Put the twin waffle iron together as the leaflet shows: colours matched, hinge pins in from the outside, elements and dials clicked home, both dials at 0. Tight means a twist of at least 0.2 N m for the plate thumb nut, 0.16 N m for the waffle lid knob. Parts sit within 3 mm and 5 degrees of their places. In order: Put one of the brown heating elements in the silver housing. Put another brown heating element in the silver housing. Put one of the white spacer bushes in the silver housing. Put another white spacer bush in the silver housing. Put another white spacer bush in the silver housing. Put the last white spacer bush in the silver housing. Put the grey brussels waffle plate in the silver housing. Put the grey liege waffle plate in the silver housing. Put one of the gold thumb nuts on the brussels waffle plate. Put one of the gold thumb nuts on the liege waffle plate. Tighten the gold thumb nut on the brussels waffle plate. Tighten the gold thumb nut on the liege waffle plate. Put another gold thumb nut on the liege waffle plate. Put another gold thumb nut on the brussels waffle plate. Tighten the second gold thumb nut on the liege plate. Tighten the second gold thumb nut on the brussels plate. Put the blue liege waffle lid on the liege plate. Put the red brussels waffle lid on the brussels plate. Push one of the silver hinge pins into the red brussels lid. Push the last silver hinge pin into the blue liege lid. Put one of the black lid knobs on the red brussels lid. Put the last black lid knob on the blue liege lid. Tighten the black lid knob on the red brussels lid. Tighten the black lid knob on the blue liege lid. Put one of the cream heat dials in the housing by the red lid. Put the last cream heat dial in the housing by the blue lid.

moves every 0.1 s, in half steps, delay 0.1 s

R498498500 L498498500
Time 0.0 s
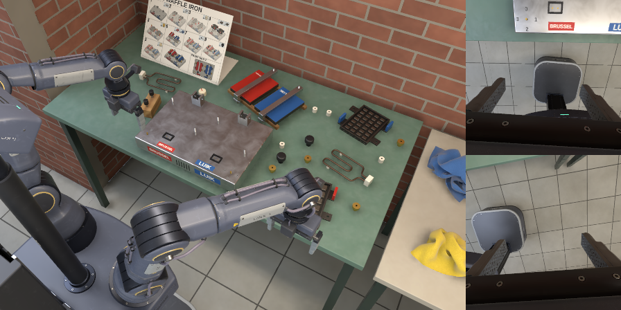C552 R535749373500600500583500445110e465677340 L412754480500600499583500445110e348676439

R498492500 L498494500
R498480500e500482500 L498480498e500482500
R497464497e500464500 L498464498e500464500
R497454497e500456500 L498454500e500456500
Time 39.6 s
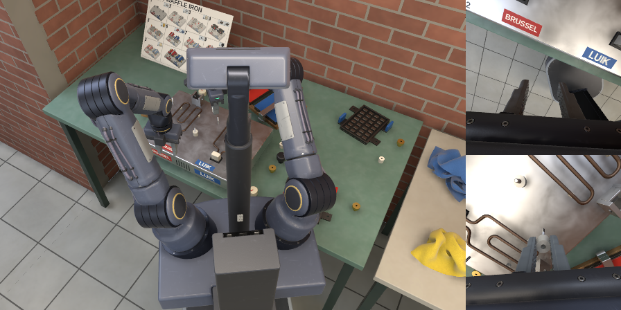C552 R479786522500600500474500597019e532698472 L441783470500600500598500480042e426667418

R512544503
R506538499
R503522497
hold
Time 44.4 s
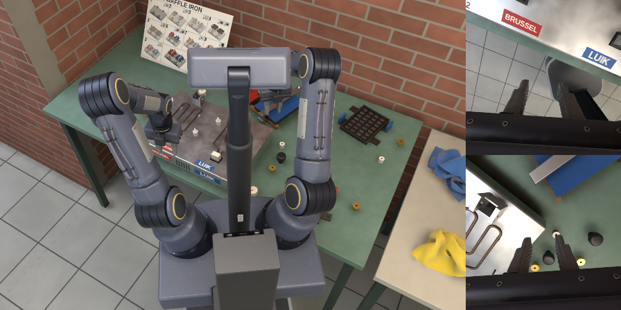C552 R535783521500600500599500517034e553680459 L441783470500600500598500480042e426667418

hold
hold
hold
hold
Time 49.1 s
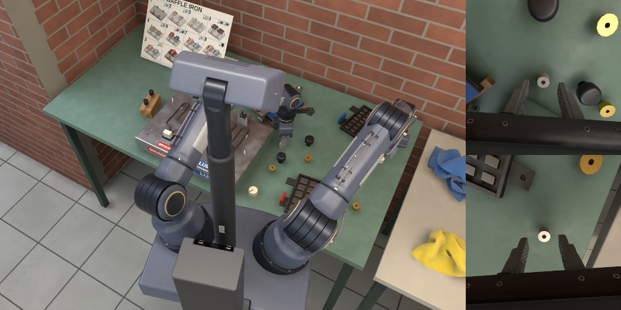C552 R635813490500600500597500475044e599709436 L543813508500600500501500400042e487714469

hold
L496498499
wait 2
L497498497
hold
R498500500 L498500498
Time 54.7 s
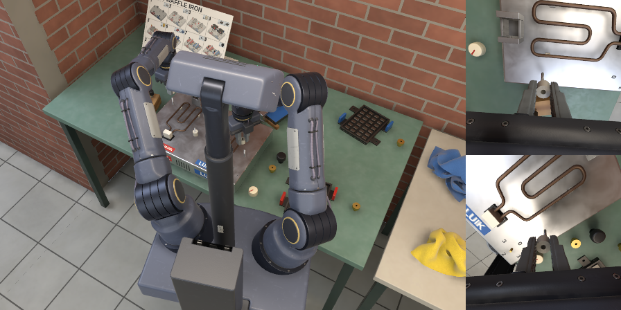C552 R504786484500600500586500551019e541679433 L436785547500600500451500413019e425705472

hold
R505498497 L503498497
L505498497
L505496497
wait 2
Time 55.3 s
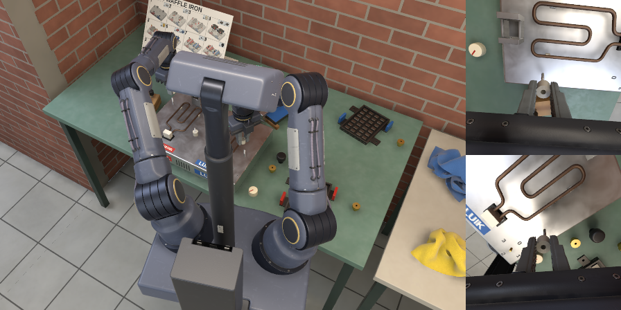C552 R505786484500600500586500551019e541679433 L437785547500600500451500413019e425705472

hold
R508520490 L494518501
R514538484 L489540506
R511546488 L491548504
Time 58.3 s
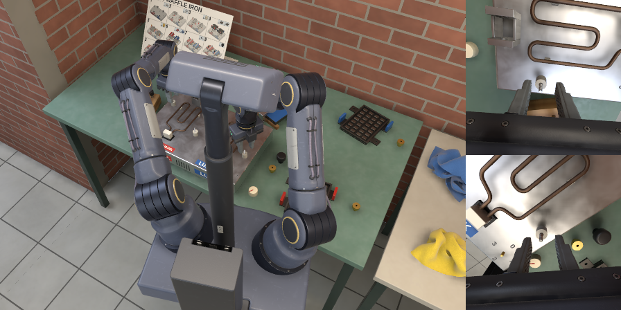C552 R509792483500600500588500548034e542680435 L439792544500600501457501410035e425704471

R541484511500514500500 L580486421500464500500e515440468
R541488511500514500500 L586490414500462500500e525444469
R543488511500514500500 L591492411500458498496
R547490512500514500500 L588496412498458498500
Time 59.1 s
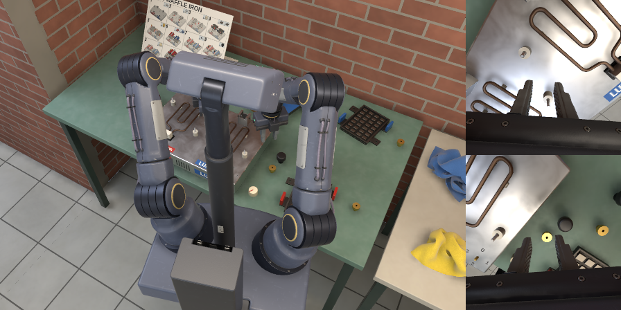C552 R533787491500600500598500522034e553679433 L477789508500600501515501401031e440682458

R606484531500536498500 L588496412498460500500
R606484531500536500500 L588496412498458498500
R600486530500534500500 L588496412500458498500
R581488523500528500500 L588496412500458500500
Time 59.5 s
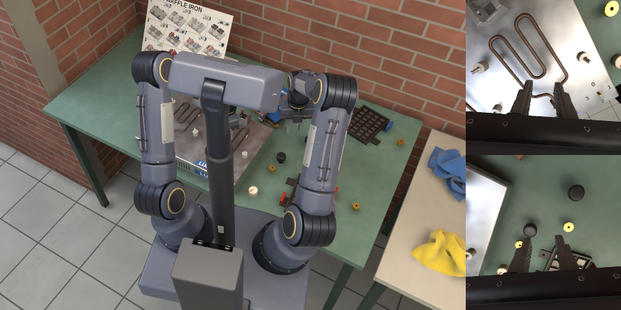C552 R555784498500600500600500496034e561680433 L496789490500600501544501410031e451677452

R558490516500520500500 L588496412498460500500
R529494508 L586496414498460498500
R508498502 L586496412500458498500
L586498414500460500500
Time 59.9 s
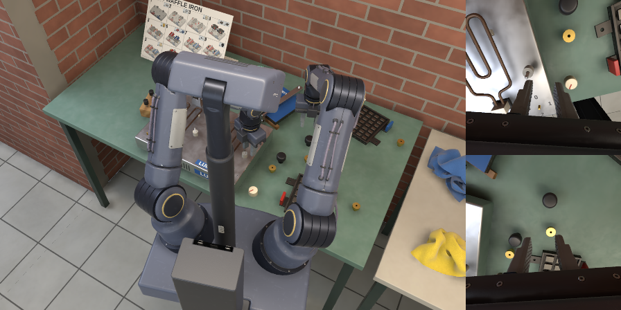C552 R563783500500600500599500487034e564682434 L515788472500600501569501428031e466674445

L588502412500460500500
L588512414498460498500
L583526418498460498500
L568554431500466498500
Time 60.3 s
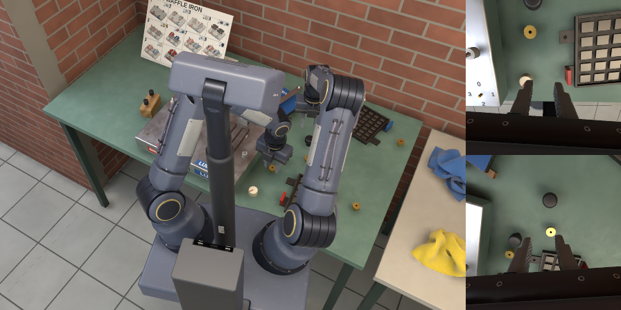C552 R563783500500600500599500487034e564682434 L534791454500600500587500451031e483675436

L550574449500476500500
L526572473
L508558491500496498500
L498534498
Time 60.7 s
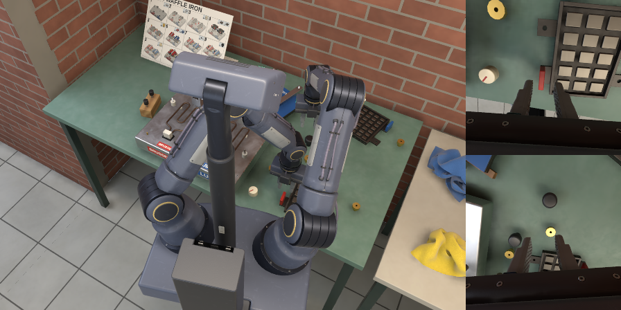C552 R563783500500600500599500487034e564682434 L541806447499600501592501461031e497684434

R498498498
hold
hold
hold
hold
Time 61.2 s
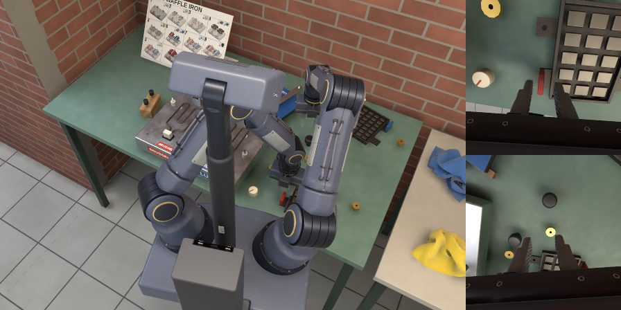C552 R563783500500600500599500487034e564682434 L541808447500600501592500461031e498684434

R496498499 L496498499
R494498499 L494500501
hold
hold
L498498498
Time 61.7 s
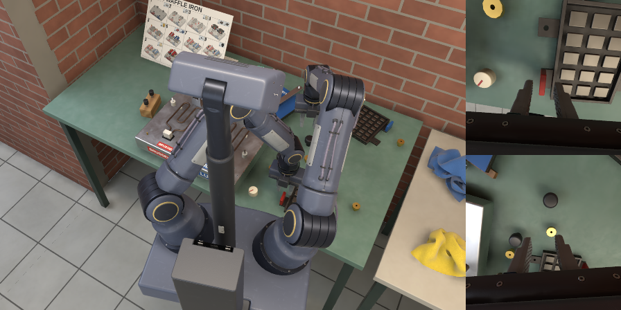C552 R563783500500600500599500487034e564682434 L540808447500600501592500461031e498684434

hold
L498508498
L497526497498500500500
L496540499
L498544500
L498536500
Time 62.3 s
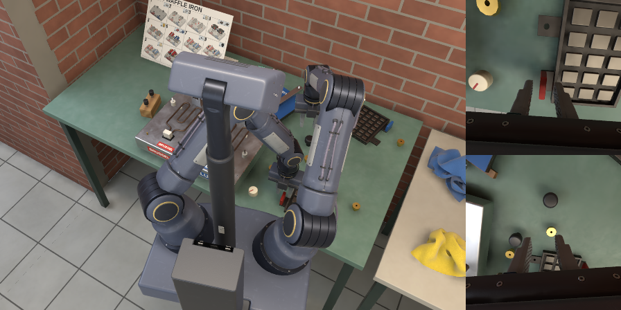C552 R563783500500600500599500487034e564682434 L540814447500600500592500461031e501689436

hold
L498502498
hold
hold
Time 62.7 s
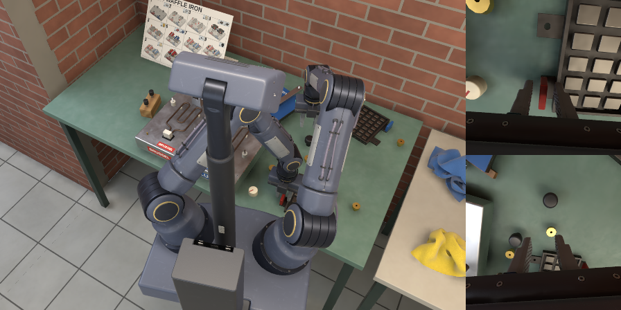C552 R563783500500600500599500487034e564682434 L540817447500600500592500461031e503690437

L498498500500500500470
hold
hold
hold
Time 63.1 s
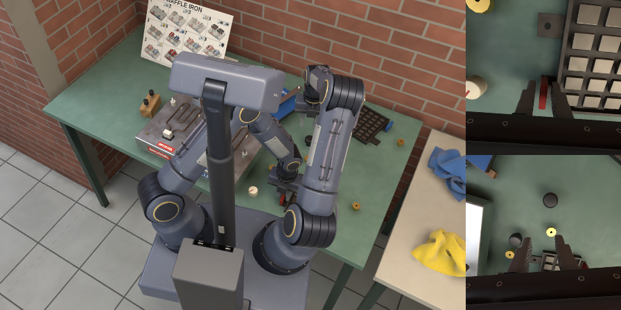C552 R563783500500600500599500487034e564682434 L540817447500600500592500461010e503690437

hold
hold
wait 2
L493476505500506500500
L485450511500514500500
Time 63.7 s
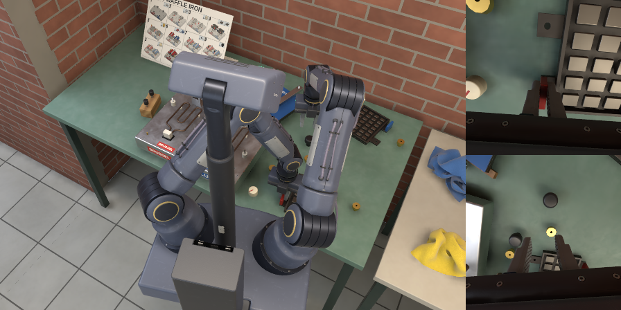C552 R563783500500600500599500487034e564682434 L539816448498600500592501460010e502690437

L475428523501526496500
L460416534501538494500
L452416543501546496500
L454424543501546496500
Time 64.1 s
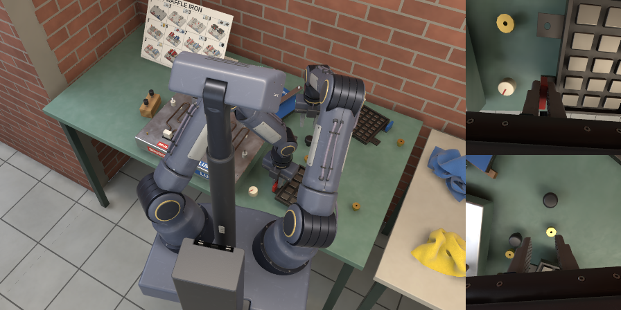C552 R563783500500600500599500487034e564682434 L532801454498600500577501437010e486680440

L461438537501538496500
L470452524501528496500
L485472511499514496500
L495488503499504496500
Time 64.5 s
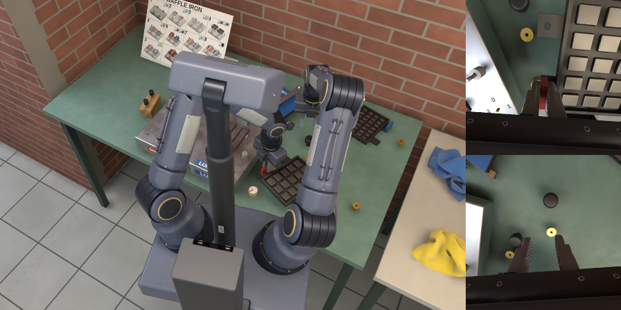C552 R563783500500600500599500487034e564682434 L525791460498600501561501421010e475675442

hold
L501496496497500495500
hold
L500494498497500493500
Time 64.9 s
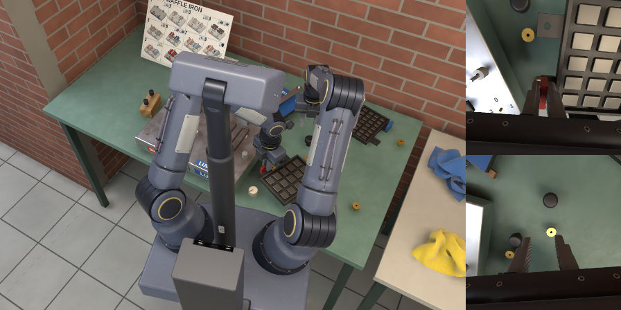C552 R563783500500600500599500487034e564682434 L525791460499600500561501421010e475676443

hold
hold
hold
L500494498497500495500
B504498500
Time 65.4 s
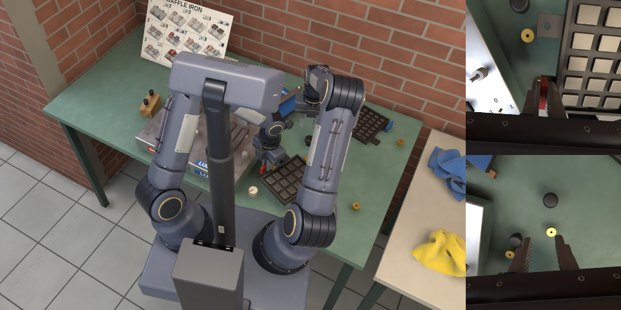C552 R563783500500600500599500487034e564682434 L525791461500600500561500421010e474676443

B516494501
B530489502
B538486503
B537486503
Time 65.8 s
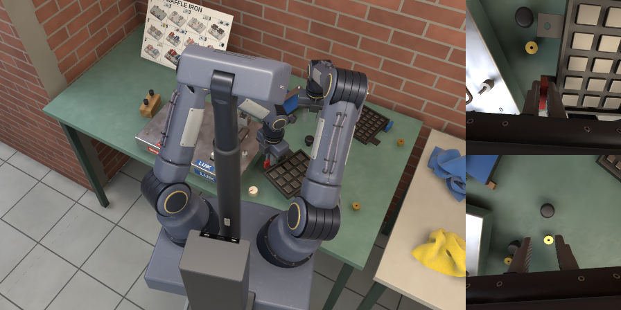C552 R568783511500600500599500488034e569682445 L531791471500600500562500421010e480676453

B528489502
R494492491 B513495501
hold
L494492491
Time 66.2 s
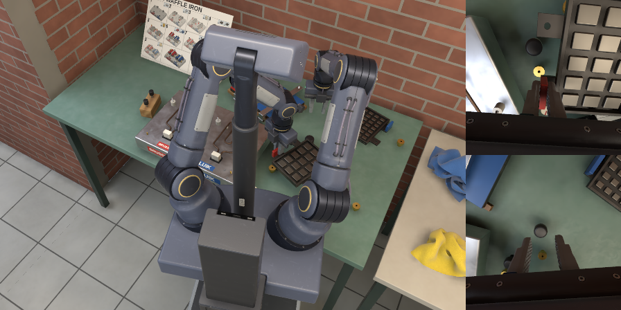C552 R572783517500600500599500488034e573681450 L535791477500600500562500422010e484675459

hold
R503504505500502500500
hold
hold
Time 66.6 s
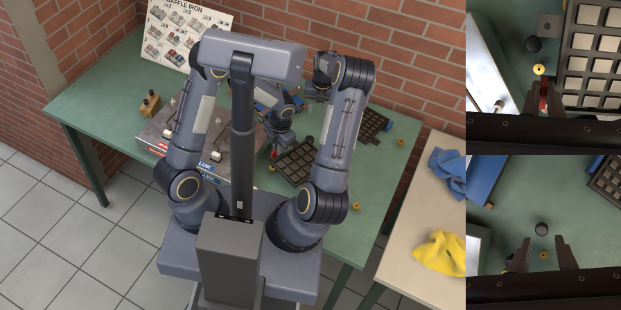C552 R572783518500600500599500487034e573682451 L535791477500600500562500422010e484676459

hold
L480478506499498496500
L458462514499496496500
L431462524497492495500
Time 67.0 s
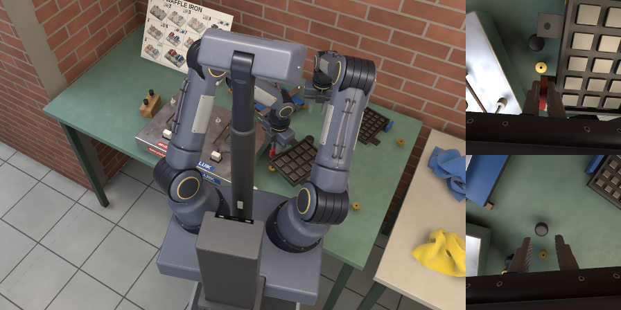C552 R572783517500600500599500487034e573681451 L530788479500600500563500422010e479673458

L414472529497488495500
L403482532498488498500
L405486533498488498500
L405490533498488498500
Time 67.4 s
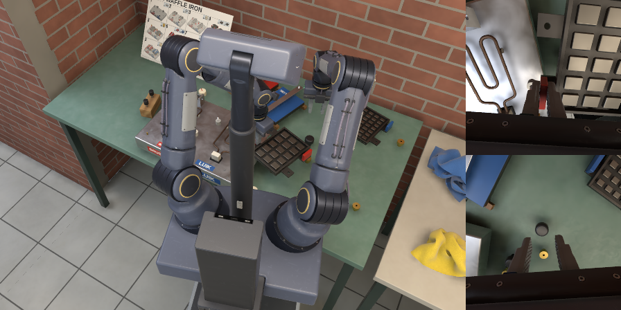C552 R572783517500600500599500487034e573681451 L511784486500600499569499428010e464670457

L405490533499488496500
L403490534499488496500
L407492533499488496500
L407492533500488498500
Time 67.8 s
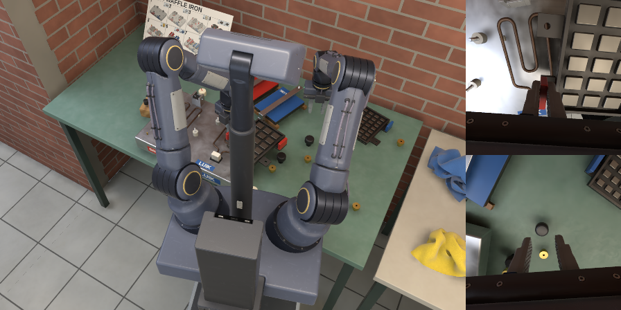C552 R572783517500600500599500487034e573681451 L490783493501600499575499434010e451669454

L405490533500488498500
L405490533499488496500
L405490533499488496500
L407492533500488498500
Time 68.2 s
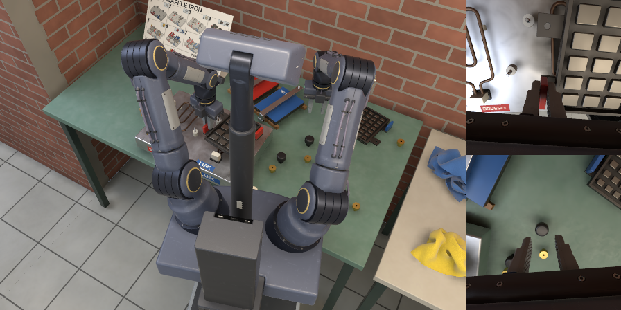C552 R572783517500600500599500487034e573681451 L469782501501600499581499441010e442669451

L407492533500488498500
L407490533499488496500
L409490532499488496500
L423492526501490496500
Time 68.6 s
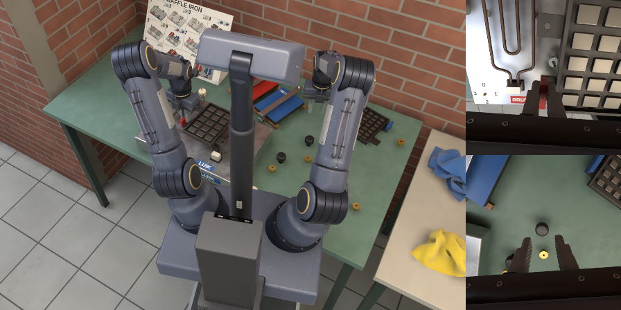C552 R571783517500600500599500487034e573681451 L448782509501600499585499448010e436670452

L445492519500494498500
L472492508500496498500
hold
hold
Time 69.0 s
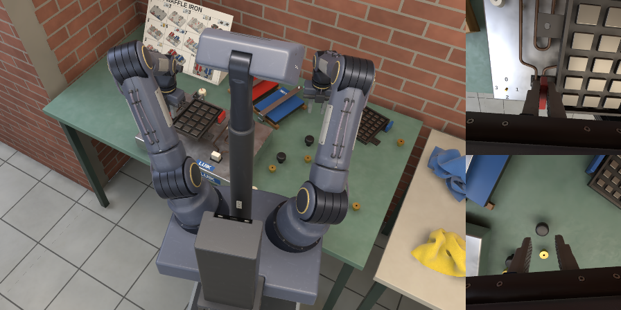C552 R571783517500600500599500487034e573681451 L440781511500600499587500451010e435671452

hold
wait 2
L505494497501500494500
L507494497
hold
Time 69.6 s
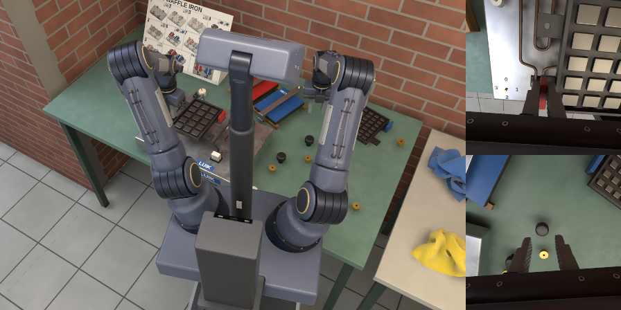C552 R571783517500600500599500487034e573681451 L440781511500600500587500451010e434671452

L505494497
hold
hold
L486498517
L467502540
